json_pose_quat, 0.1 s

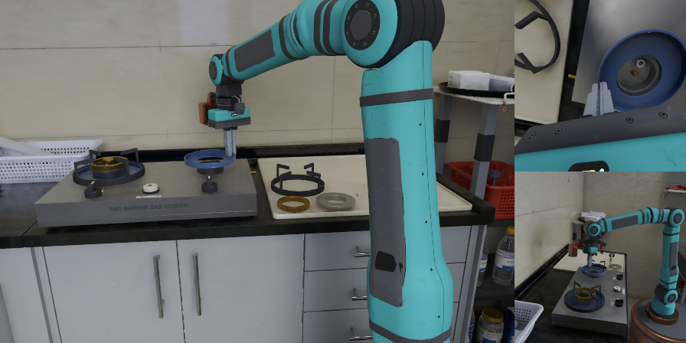R 643 270 115, 0 0 -100, -50 87 0, 2. Camera -461 302 402, 95 -9 -30, -10 -99 -2
{"arm": {"position": [0.643, 0.270, 0.115], "rotation": [0.002, -0.258, 0.966, -0.001], "gripper": 0.002}}

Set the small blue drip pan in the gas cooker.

{"arm": {"position": [0.642, 0.270, 0.110], "rotation": [0.001, -0.258, 0.966, 0.002], "gripper": 0.000}}
